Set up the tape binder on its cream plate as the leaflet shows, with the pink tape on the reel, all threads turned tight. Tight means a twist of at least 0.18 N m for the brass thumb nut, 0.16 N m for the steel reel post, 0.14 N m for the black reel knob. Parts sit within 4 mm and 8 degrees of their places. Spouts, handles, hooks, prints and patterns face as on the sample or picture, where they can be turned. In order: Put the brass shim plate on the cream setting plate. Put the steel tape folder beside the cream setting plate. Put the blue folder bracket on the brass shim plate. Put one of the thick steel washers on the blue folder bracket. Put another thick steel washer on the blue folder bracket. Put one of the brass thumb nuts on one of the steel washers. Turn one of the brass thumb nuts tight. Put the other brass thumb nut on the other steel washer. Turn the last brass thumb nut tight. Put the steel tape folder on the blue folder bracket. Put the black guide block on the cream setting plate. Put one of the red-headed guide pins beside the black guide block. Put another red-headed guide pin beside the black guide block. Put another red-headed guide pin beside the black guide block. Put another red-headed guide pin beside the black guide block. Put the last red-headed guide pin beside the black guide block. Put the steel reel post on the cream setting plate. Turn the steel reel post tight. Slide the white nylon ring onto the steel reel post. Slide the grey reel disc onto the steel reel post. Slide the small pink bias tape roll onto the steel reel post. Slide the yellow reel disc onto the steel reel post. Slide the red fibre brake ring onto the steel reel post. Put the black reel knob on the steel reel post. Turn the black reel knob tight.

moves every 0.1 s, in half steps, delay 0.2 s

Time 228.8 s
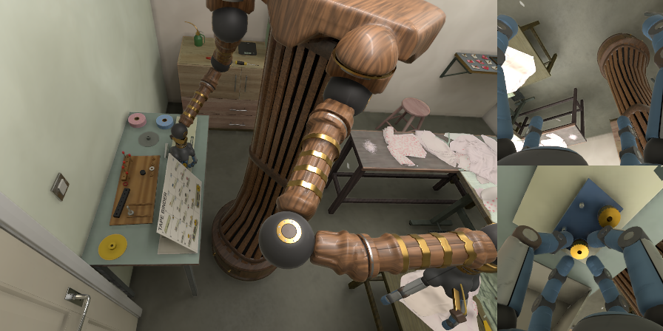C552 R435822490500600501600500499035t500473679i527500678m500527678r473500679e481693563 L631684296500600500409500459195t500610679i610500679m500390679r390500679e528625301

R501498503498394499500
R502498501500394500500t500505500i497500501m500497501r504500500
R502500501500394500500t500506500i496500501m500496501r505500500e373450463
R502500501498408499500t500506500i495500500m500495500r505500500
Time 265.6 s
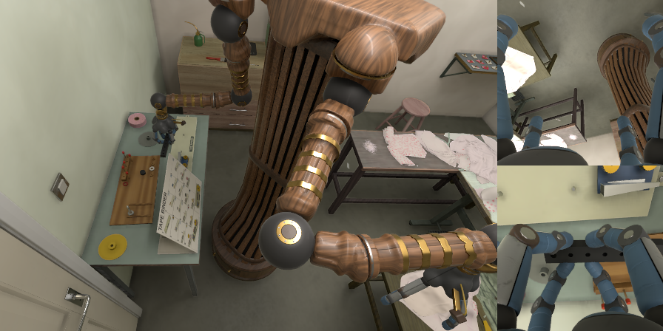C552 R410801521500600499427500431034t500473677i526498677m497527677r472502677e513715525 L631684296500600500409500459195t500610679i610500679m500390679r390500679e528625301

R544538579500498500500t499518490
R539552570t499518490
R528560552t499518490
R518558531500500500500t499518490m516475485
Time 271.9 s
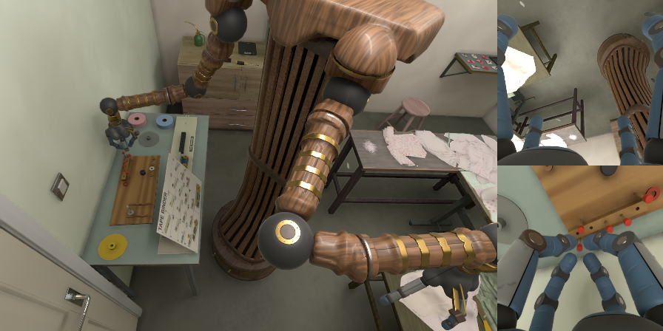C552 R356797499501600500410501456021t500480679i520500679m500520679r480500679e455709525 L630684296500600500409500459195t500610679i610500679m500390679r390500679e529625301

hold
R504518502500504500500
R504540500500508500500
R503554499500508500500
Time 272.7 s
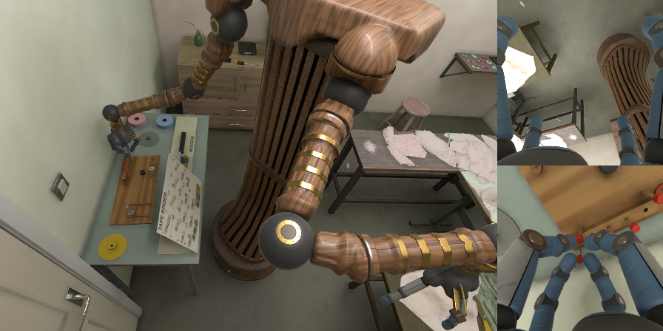C552 R356809499501600500407501462021t500480679i520500679m500520679r480500679e453709523 L631684296500600500409500459195t500610679i610500679m500390679r390500679e529625301

R502514501
R502504501
hold
hold
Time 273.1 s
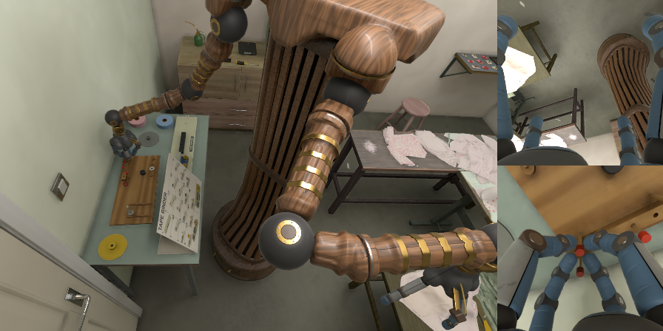C552 R356815499501600500407501463021t500480679i520500679m500520679r480500679e451709521 L631684296500600500409500459195t500610679i610500679m500390679r390500679e529625301

Rt500503500i497500500m500497500r503500500
Rt500505500i495500500m500495500r505500500
Rt500505500r505500500
Rt500505500i494500500m500495500r506500500
Rt500505500i494500500m500495500r506500500
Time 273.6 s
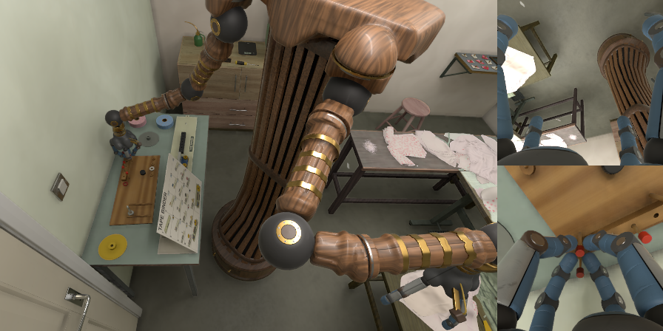C552 R356816499500600500407500463017t500482679i518500679m500518679r481500679e451709521 L631684296500600500409500459195t500610679i610500679m500390679r390500679e529625301

Rt500503500i494500500m500494500r506500500
Rt500504497i493500496m500493496r507500496
Rt500508494i487500491m500487491r513500491
Rt500513492i481500487m500482487r519500487
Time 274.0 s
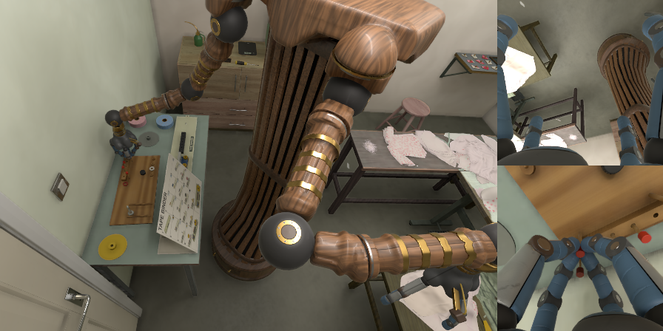C552 R356815499500600500407500463010t500486680i514500680m500515680r485500680e451709521 L631684296500600500409500459195t500610679i610500679m500390679r390500679e529625301

Rt500512493i482500488m500483489r518500488
Ri483500489
hold
hold
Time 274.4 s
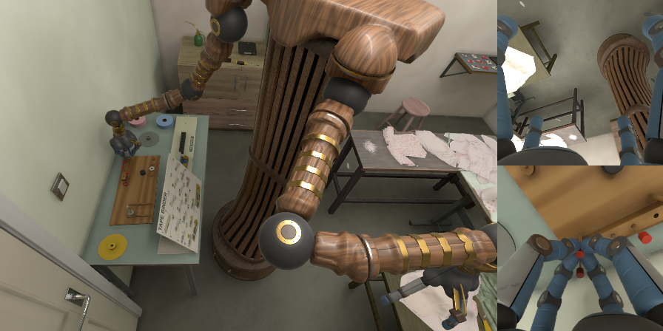C552 R356816499500600500407500463007t500487678i513500679m500513678r487500679e451709521 L631684296500600500409500459195t500610679i610500679m500390679r390500679e529625301

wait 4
R504480502
R507460503499498502500
R522450515499492502500
R539450530500490500500e554516508
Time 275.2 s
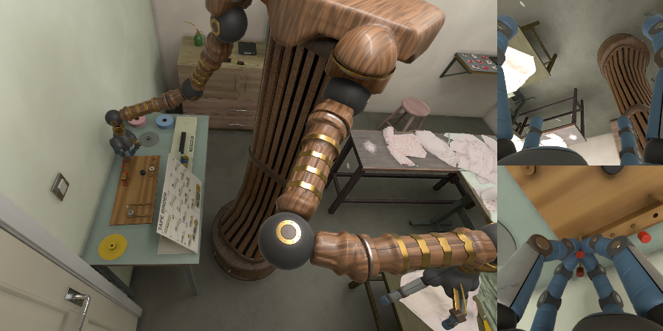C552 R356814499500600500407500463007t500487678i513500678m500513678r487500679e452710521 L631684296500600500409500459195t500610679i610500679m500390679r390500679e529625301

R551462538501490498500e564522491
R556474540501492498500e563522484
R556482540501492498500e561518485
R551486541501492498500
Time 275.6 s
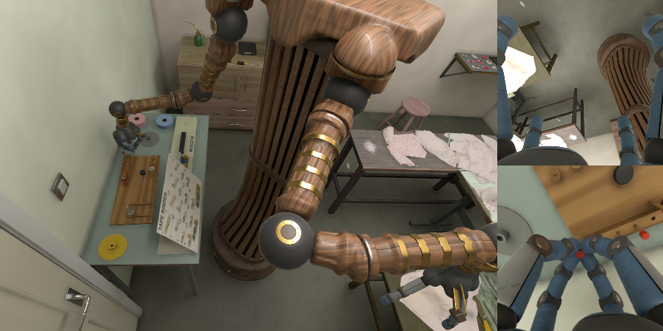C552 R363804504499600500410499457007t500487678i513500678m500513678r487500679e465714522 L631684296500600500409500459195t500610679i610500679m500390679r390500679e529625301

R549490537501494498500
R547492536501494498500
R548492539501494498500e543502512
R551492542501492498500e543490550
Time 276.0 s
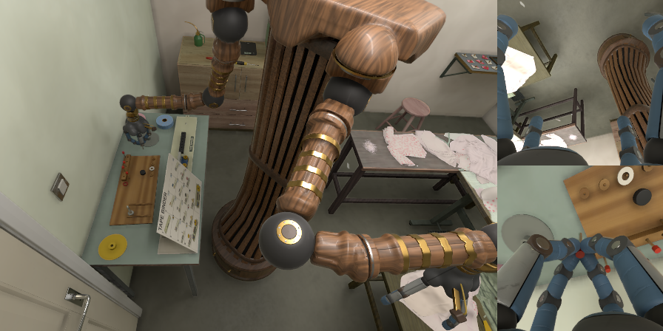C552 R374800512499600500412499452007t500487678i513500678m500513678r487500679e478717518 L631684296500600500409500459195t500610679i610500679m500390679r390500679e529625301

R554494544501492498500e544478575
R560494547498492499500e547470583
R573492555498490499500e560470574
R582490564499488497500e571470561
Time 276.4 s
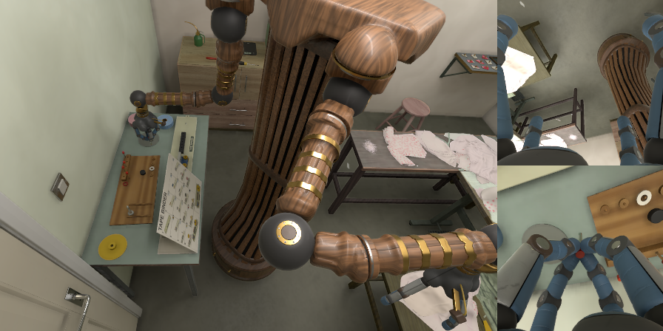C552 R385799521499600501415500447007t500487678i513500678m500513678r487500679e489716527 L631684296500600500409500459195t500610679i610500679m500390679r390500679e529625301

R586488566499488497500e574466554
R586488566499488497500e573462551
R586492566498488499500
R584496565498488499500
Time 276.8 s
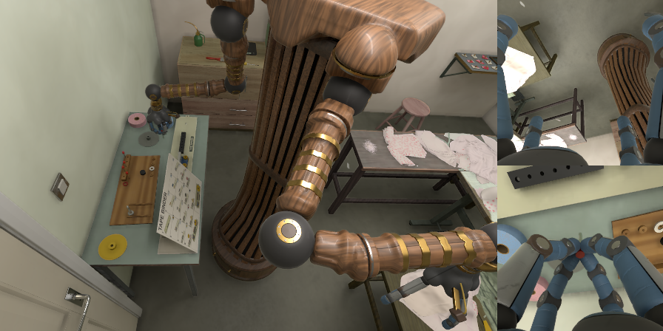C552 R402797534499600501420500440007t500487678i513500678m500513678r487500679e505709541 L631684296500600500409500459195t500610679i610500679m500390679r390500679e528625301

R570502556499488497500
R556510545499490497500
R536518531498490499500
R519520516498490499500
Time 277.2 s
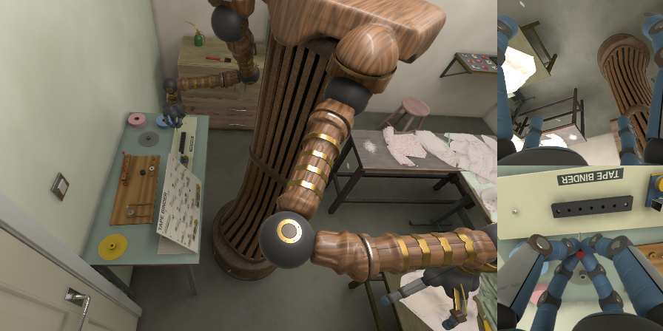C552 R419796547499600501426500433007t500487678i513500678m500513678r487500679e521700550 L631684296500600500409500459195t500610679i610500679m500390679r390500679e528625301

R507512508
R503502504500498500500
hold
Ri483499490m501484491r517501490
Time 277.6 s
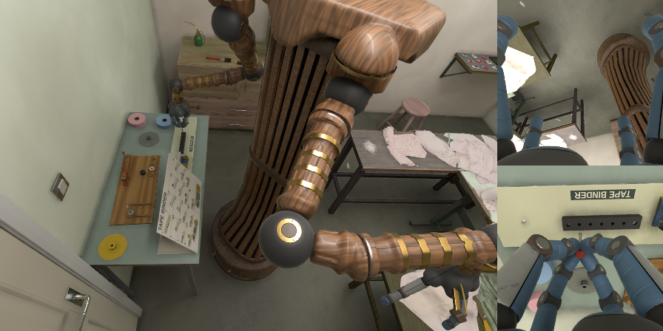C552 R425799551500600500430500428007t500487678i513500678m500513678r487500679e524697552 L631684296500600500409500459195t500610679i610500679m500390679r390500679e528625301

hold
R501504503502500501500
R501508503
R502510501
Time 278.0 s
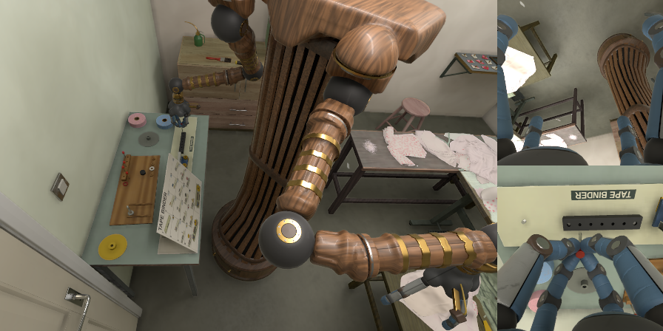C552 R425799551500600500430500428007t500487678i513500679m500513678r487500679e524697552 L631684296500600500409500459195t500610679i610500679m500390679r390500679e528625301

R501512503
R501512503
R501510503
R502510501
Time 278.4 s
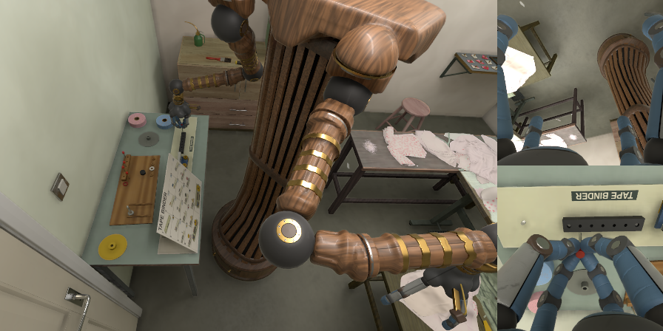C552 R425801551499600501430500428007t500487678i513500679m500514678r487500679e524698552 L631684296500600500409500459195t500610679i610500679m500390679r390500679e528625301

R502510501
R501510503
R501510503
R501510503
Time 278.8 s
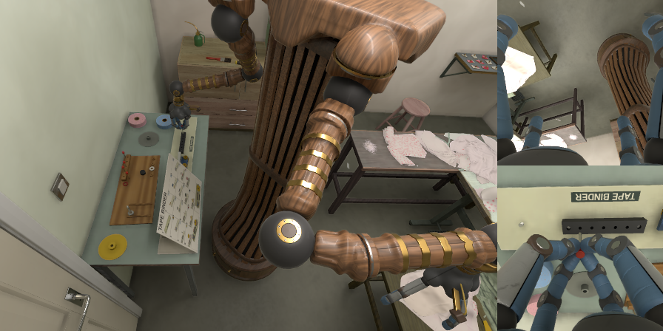C552 R425804551499600501430500428007t500487678i513500679m500514678r487500679e523698551 L631684296500600500409500459195t500610679i610500679m500390679r390500679e528625301

R501510503
R501510503
R502510501
R502510501
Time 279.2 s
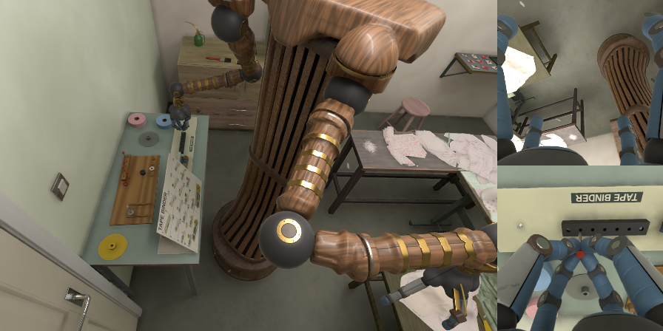C552 R425806551499600501430500428007t500487678i513500679m500514678r487500679e523699551 L631684296500600500409500459195t500610679i610500679m500390679r390500679e528625301

R502510501
R499510502
R499510502
R502512501
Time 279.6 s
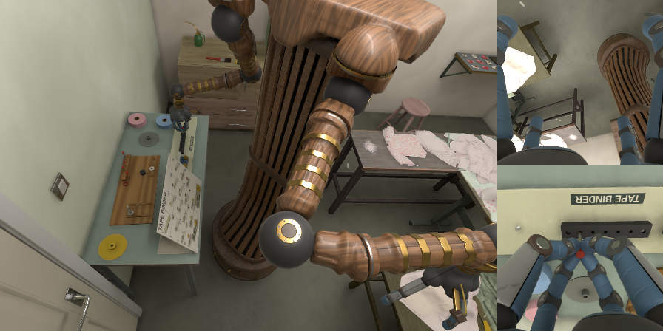C552 R425809551499600501430500428007t500487678i513500679m500514678r487500679e522699550 L631684296500600500409500459195t500610679i610500679m500390679r390500679e528625301

R502512501
R501510503
R501510503
R502510501
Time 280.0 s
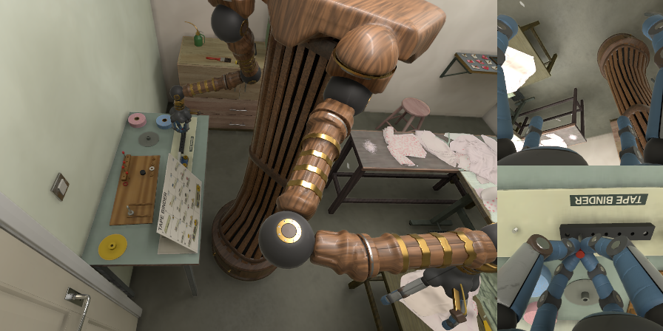C552 R425811551499600501430500428007t500487678i513500679m500514678r487500679e521700549 L631684296500600500409500459195t500610679i610500679m500390679r390500679e528625301

R502510501
R501510503
R501510503
hold
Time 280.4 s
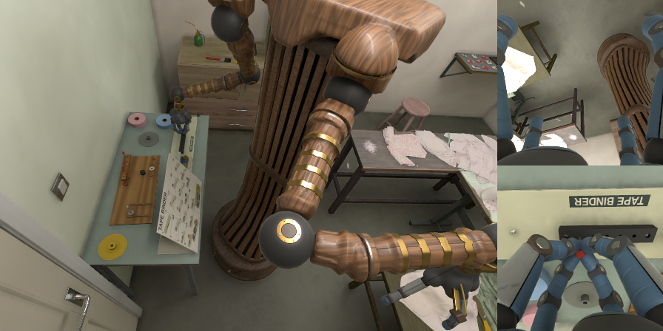C552 R425813551499600501430500428007t500487678i513500679m500514678r487500679e521701549 L631684296500600500409500459195t500610679i610500679m500390679r390500679e528625301

Ri483500489m500484490r517499489
hold
hold
hold
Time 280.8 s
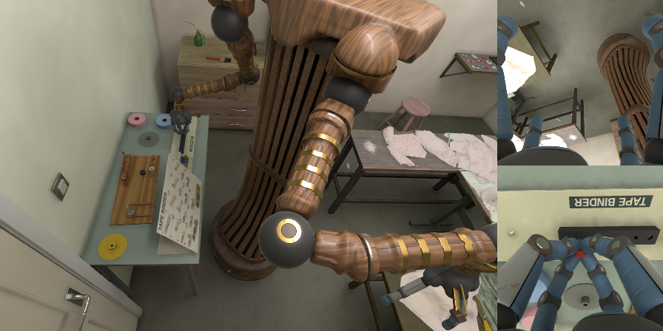C552 R425815551499600501430500428007t500487678i513500679m500514678r487500679e520701549 L631684296500600500409500459195t500610679i610500679m500390679r390500679e528625301

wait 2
R499502502
hold
R501500503
hold
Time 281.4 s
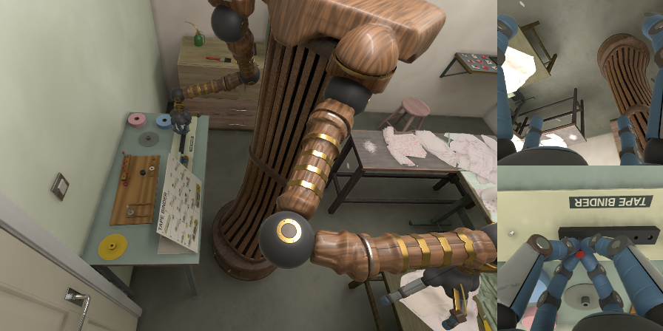C552 R425815551499600501430500428007t500487678i513500678m500513678r487500678e520701549 L631684296500600500409500459195t500610679i610500679m500390679r390500679e528625301

Rt500511494i484499491m500485492r516500491
Rt500505497i492500496m500493496r508500496
R501498503t500499500i500501500m501500500r500499500
Ri501500500m500501500r499500500
R502498501t500498500i502500500m500501500r499500500
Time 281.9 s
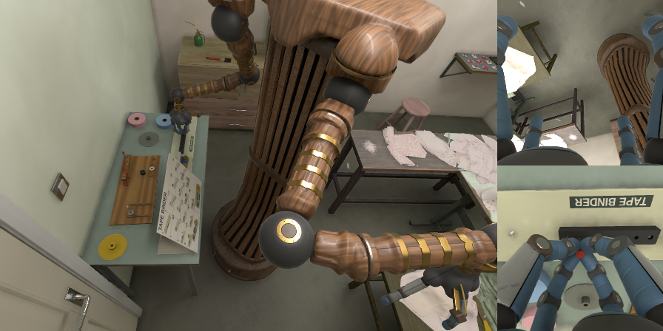C552 R425815551499600501430500428007t500487678i514500679m500514678r486500679e520701549 L631684296500600500409500459195t500610679i610500679m500390679r390500679e528625301

R502496501i502500499m500502499r498500499
Rt500497499i503500499m500503499r497500499
R499484502
R499462502t500499500i501500500m500501500r499500500
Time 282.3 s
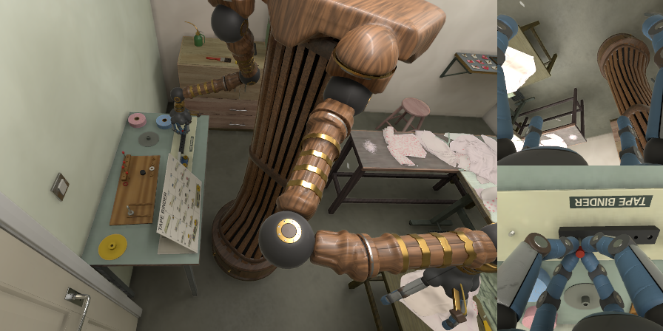C552 R425814551499600501430500428012t500484679i516500679m500515679r484500679e520701549 L631684296500600500409500459195t500610679i610500679m500390679r390500679e528625301

R484446492t500498501i502500501m500502501r498500501
R457440475t500498501i502500501m500502501r498500501
R431450458
R416466448
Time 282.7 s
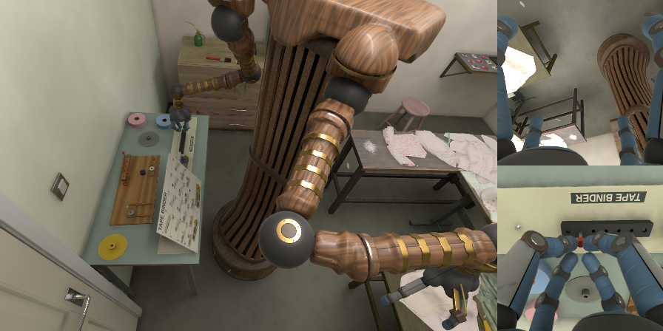C552 R425809551499600501430500428016t500482678i518500678m500518678r482500678e521699550 L631684296500600500409500459195t500610679i610500679m500390679r390500679e528625301

R409478445i501500500m500501500
R408486447
R408490447
R408490447
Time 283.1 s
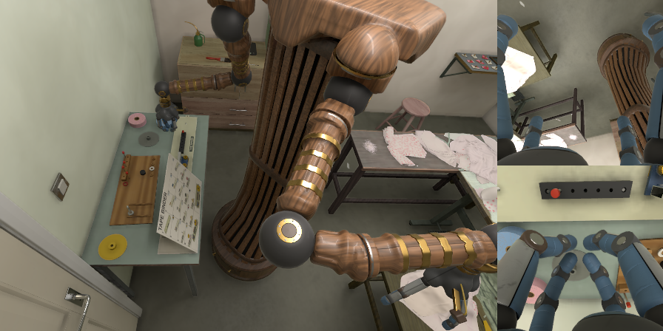C552 R406798540500600501430500428020t500480679i520500679m500519679r481500679e507705547 L631684296500600500409500459195t500610679i610500679m500390679r390500679e528625301

R416490448e419524456
R425492453e428516461
R430492457
R432492461
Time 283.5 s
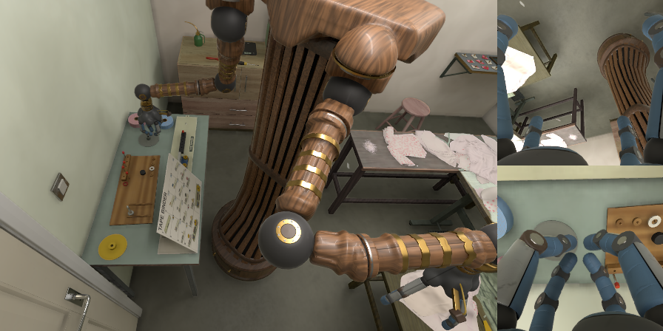C552 R386796528500600500430501428020t500480679i520500679m500520679r481500679e488710539 L631684296500600500409500459195t500610679i610500679m500390679r390500679e528625301

R433492463
R432492462499500502500
R429494459e410464521
R427494458e404456524
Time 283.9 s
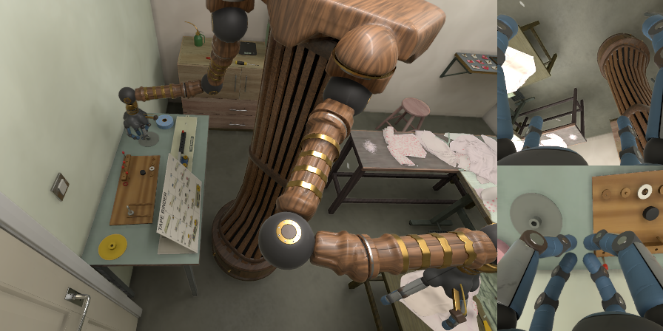C552 R371795518501600501430501428020t500480679i520500679m500520679r481500679e472710536 L631684296500600500409500459195t500610679i610500679m500390679r390500679e529625301

R428498461e411464501
R432504461
R450512471
R468518482
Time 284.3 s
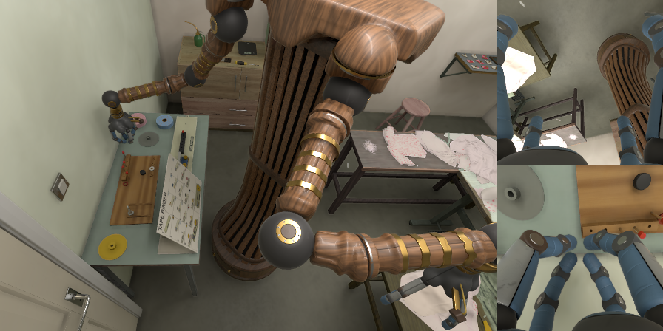C552 R354794508501600501430501428020t500480679i520500679m500520679r480500679e451702538 L631684296500600500409500459195t500610679i610500679m500390679r390500679e529625301

R485512495
R497502501
hold
hold
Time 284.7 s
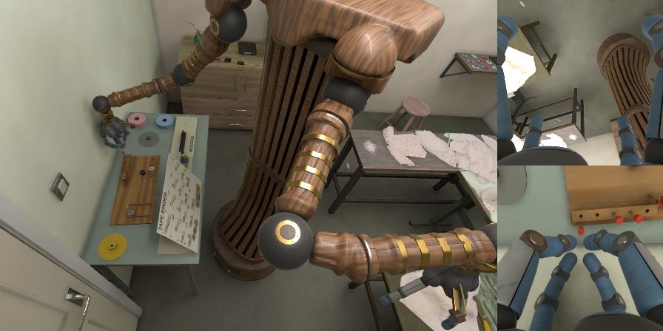C552 R346798503501600501430501428020t500480679i520500679m500520679r480500679e442699534 L630684296500600500409500459195t500610679i610500679m500390679r390500679e529625301

hold
hold
hold
R503498499
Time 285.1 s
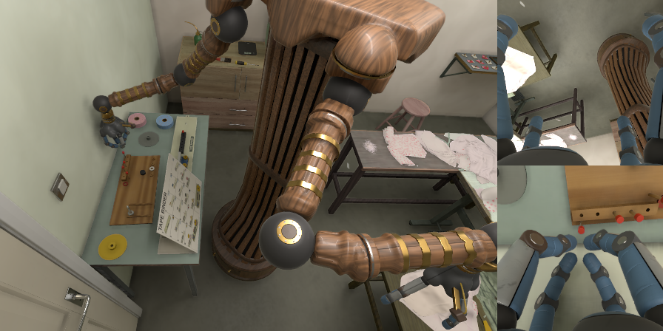C552 R346798503500600500430500428020t500480679i520500679m500520679r480500679e442699534 L631684297500600500409500459195t500610679i610500679m500390679r390500679e529625301

hold
hold
R504518502
R504538500
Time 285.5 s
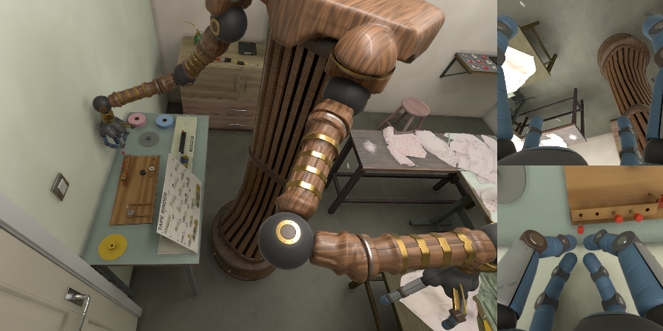C552 R346798503500600500430500428020t500480679i520500679m500520679r480500679e442699534 L631684296500600500409500459195t500610679i610500679m500390679r390500679e529625301

R503552499
R501558498
R502552501
R504540502
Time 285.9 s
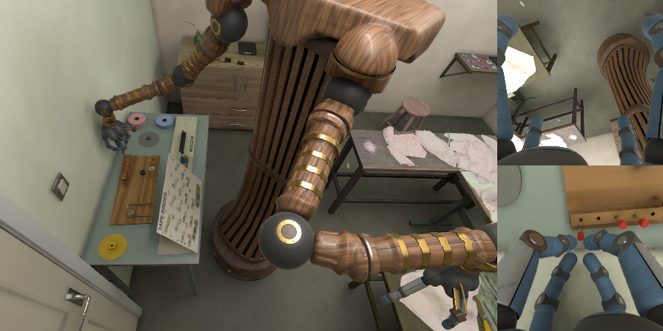C552 R346805503500600500430500428020t500480679i520500679m500520679r480500679e440699531 L631684296500600500409500459195t500610679i610500679m500390679r390500679e529625301

R504524502
R504514502
hold
hold
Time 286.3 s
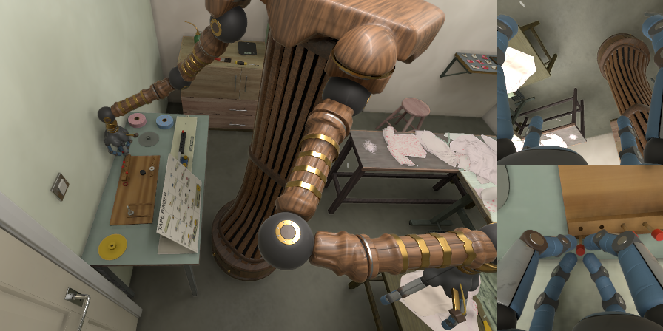C552 R346815503500600500430500428020t500480679i520500679m500520679r480500679e438699527 L630684296500600500409500459195t500610679i610500679m500390679r390500679e529625301

Rt500503500i497500500m500498500r503500500
Rt500505500i495500500m500496500r505500500
Rt500505500m500496500r506500500
Rt500505500i495500500m500495500r506500500
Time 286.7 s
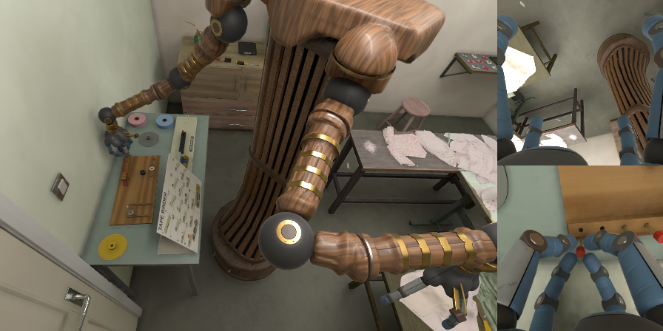C552 R346816503500600500430500428020t500481679i520500679m500520679r481500679e437700527 L631684296500600500409500459195t500610679i610500679m500390679r390500679e529625301

Rt500505500i495500500m500495500r506500500
Rt500501500i499500500m500495500r501500499
Rt500504497i493500496m500494496r508500495
Rt500509494i486500491m500487492r514500491
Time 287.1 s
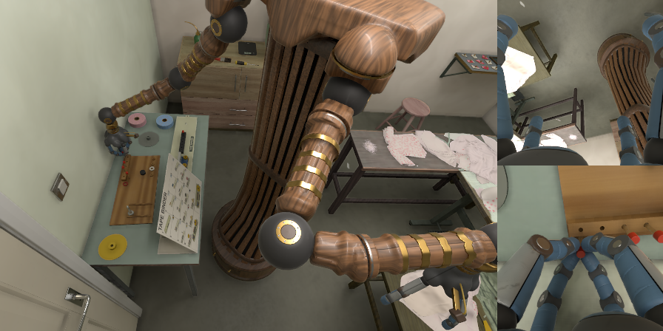C552 R346816503500600500430500428010t500486680i515500680m500516679r486500680e437700527 L631684296500600500409500459195t500610679i610500679m500390679r390500679e529625301

Rt500513492i481500488m500483488r520501488
Rr519501489
Ri483500490m500484490
hold
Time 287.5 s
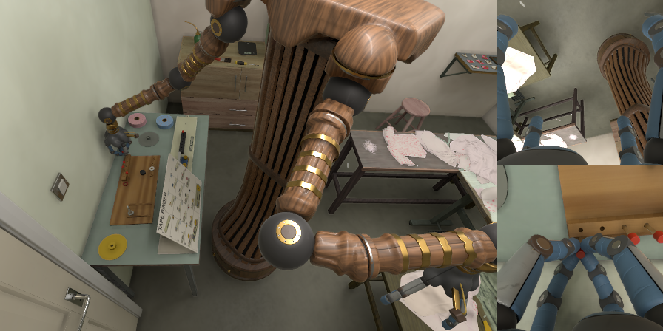C552 R346816503500600500430500428008t500487679i514500679m500514678r487499679e437700527 L631684296500600500409500459195t500610679i610500679m500390679r390500679e529625301

hold
hold
R502480501
R502460501e513502511
R509444504
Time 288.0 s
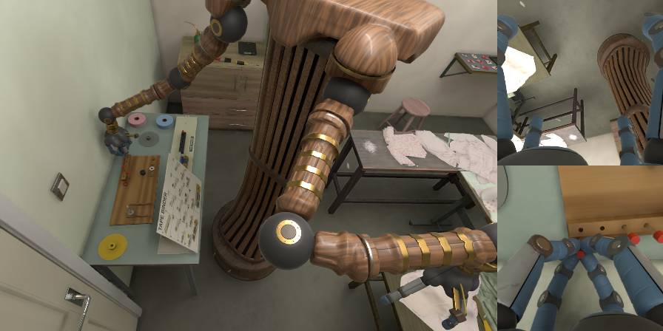C552 R346816503500600500430500428007t500487678i514500678m500514678r487500679e437700527 L631684296500600500409500459195t500610679i610500679m500390679r390500679e529625301

R522436510
R544444524e560520523
R565460536e578530518
R575474538e583528518
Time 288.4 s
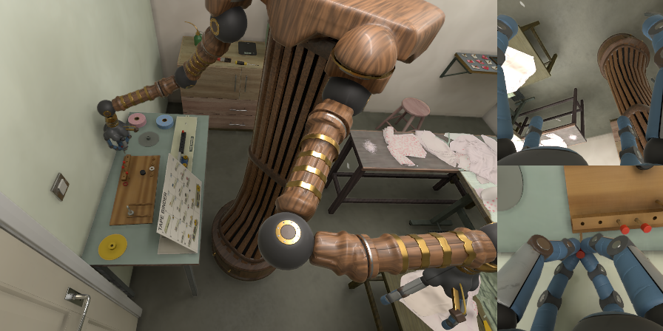C552 R348805504499600500430500428007t500487678i514500678m500514678r487500679e444701532 L631684296500600500409500459195t500610679i610500679m500390679r390500679e529625301

R574482540e577522515
R574488540e572514517
R576492541e564494542
R579496543e558474568
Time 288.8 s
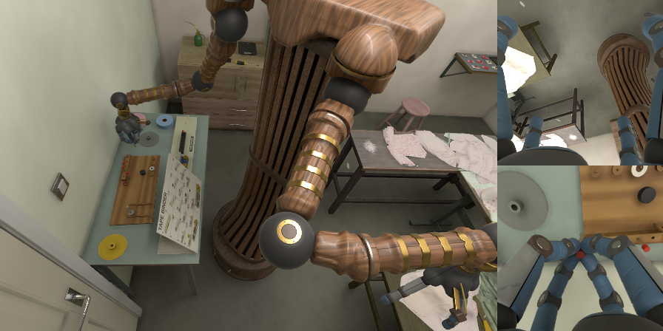C552 R365798513499600500430499428007t500487678i514500678m500514678r487500679e463707536 L631684297500600500409500459195t500610679i610500679m500390679r390500679e529625301

R584498547e565476563
R589496550i483499490m501485491r518500489e575484543
R591496551
R591494551
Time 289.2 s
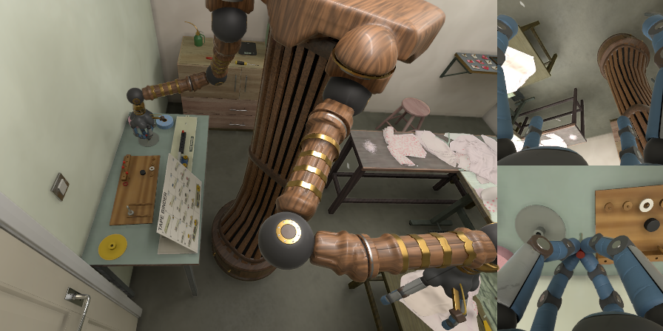C552 R382797522499600501430499428007t500487678i514500678m500514678r487500679e479704548 L631684296500600500409500459195t500610679i610500679m500390679r390500679e529625301

R594494550
R594496550
R591500551
R590502553
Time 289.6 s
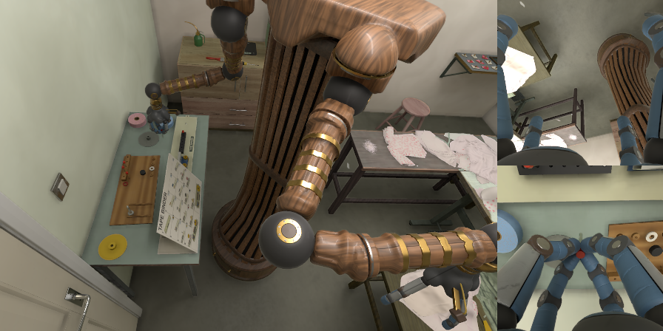C552 R399795531499600501430499428007t500487678i514500678m500514678r487499679e499700555 L631684296500600500409500459195t500610679i610500679m500390679r390500679e528625301

R580506546
R565512536
R544518524
R526520515
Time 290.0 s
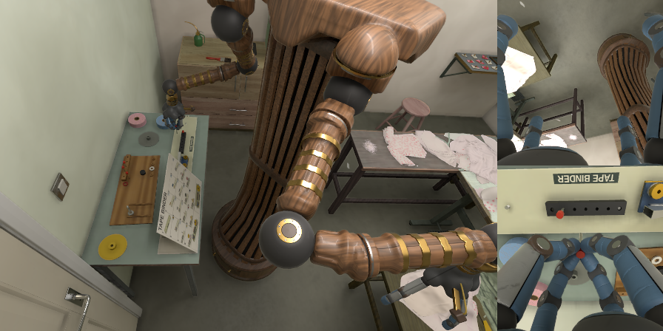C552 R418796542499600501430500428007t500487678i514500678m500514678r487499679e516694560 L631684296500600500409500459195t500610679i610500679m500390679r390500679e528625301

R512514508
R505506504
hold
hold
